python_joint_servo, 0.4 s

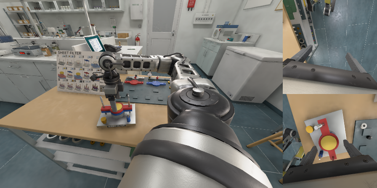R joints 79 78 -73 119 -89 97 10, 362 -337 895, 1 0 -100, 51 -86 0, 86. L joints 136 40 -99 82 123 -115 47, 406 224 1171, 0 0 -100, 0 100 0, 110. Torso joints 324. Base. Head -62 36. Camera 81 -77 1212, 38 -71 -59, -88 -47 0
right.servo_j([1.383, 1.357, -1.269, 2.074, -1.551, 1.687, 0.180])
right.gripper.move(0.086)
left.servo_j([2.376, 0.702, -1.728, 1.434, 2.154, -2.007, 0.817])
left.gripper.move(0.110)
torso.move(0.324)
base.move(0.000, 0.000, 0.000)
head.move(-1.082, 0.629)

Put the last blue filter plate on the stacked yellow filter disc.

right.servo_j([1.386, 1.469, -1.235, 1.995, -1.529, 1.693, 0.130])
